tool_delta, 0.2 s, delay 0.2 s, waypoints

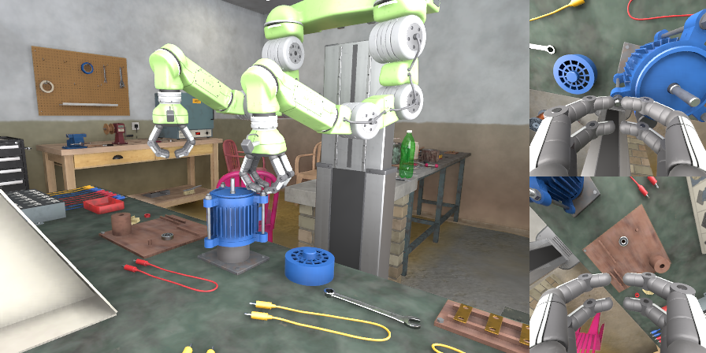R -258 126 951, -3 100 8, -96 0 -28, 14, tips 19 -15 131, 18 15 130, -18 15 130, -18 -15 131. L 6 184 788, 4 100 7, -87 0 49, 8, tips 18 11 131, 18 -12 131, -18 -11 130, -18 11 131. Base. Camera 356, 0 18 98, 100 -1 0

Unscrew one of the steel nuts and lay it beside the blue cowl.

R501500500500500500501t500500500i500501500m500501500r500499500 L499503500499500482499t500499500i500504498m500507499r500493499 B499500500
